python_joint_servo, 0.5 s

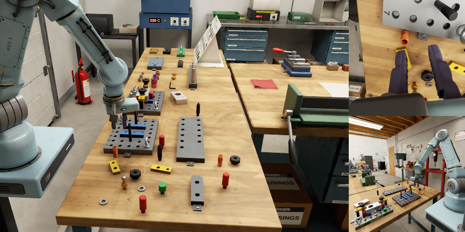R joints 26 22 45 136 -29 36 -90, 383 81 104, -4 8 -100, 91 41 0, 26. Torso joints 568. Base. Camera 617 -812 600, -4 89 -45, 100 5 2
arm.servo_j([0.462, 0.385, 0.780, 2.368, -0.506, 0.621, -1.570])
arm.gripper.move(0.026)
torso.move(0.568)
base.move(0.000, 0.000, 0.000)

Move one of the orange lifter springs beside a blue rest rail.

arm.servo_j([0.136, 0.425, 0.394, 2.475, -0.628, 0.360, -0.935])
